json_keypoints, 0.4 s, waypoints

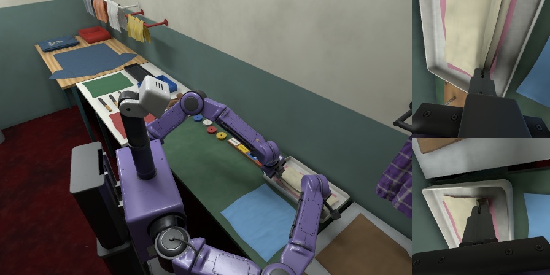R 645 -204 35, 45 13 -88, -85 -24 -47, 2. L 588 -3 34, 45 13 -88, -85 -24 -47, 2. Base. Camera 47 -633 887, 25 73 -63, 94 -35 -3
{"right": {"points": [590.8, -219.1, 140.4, 654.7, -201.1, 39.9, 636.0, -206.3, 29.5]}, "left": {"points": [534.0, -18.2, 139.7, 578.8, -5.5, 28.6, 597.5, -0.1, 39.0]}, "base": [0.0, 0.0, 0.000]}

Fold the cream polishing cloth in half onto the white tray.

{"right": {"points": [588.1, -218.5, 139.5, 651.7, -201.4, 38.6, 633.1, -206.7, 28.4]}, "left": {"points": [532.3, -18.5, 139.1, 576.4, -5.8, 27.7, 594.5, -0.7, 37.4]}}
